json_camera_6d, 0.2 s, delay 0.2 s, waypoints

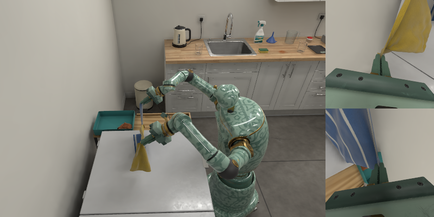R -129 -37 1489, -81 49 34, -59 -62 -51, 2. L -89 158 1080, -81 47 34, 58 63 51, 2. Base. Camera 1238, -1 -79 -61
{"right": {"position": [-0.129, -0.037, 1.489], "rotation": [0.038, 0.611, -0.791, -0.592, -0.624, -0.510], "gripper": 0.002}, "left": {"position": [-0.089, 0.158, 1.080], "rotation": [-0.028, -0.614, 0.789, 0.579, 0.633, 0.513], "gripper": 0.002}, "base": [0.000, 0.000, 0.000]}

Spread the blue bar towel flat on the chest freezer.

{"right": {"position": [-0.005, 0.026, 1.546], "rotation": [0.034, 0.616, -0.787, -0.836, -0.414, -0.360], "gripper": 0.001}, "left": {"position": [0.060, 0.233, 1.145], "rotation": [-0.027, -0.614, 0.789, 0.833, 0.422, 0.358], "gripper": 0.001}, "base": [0.000, 0.001, 0.000]}
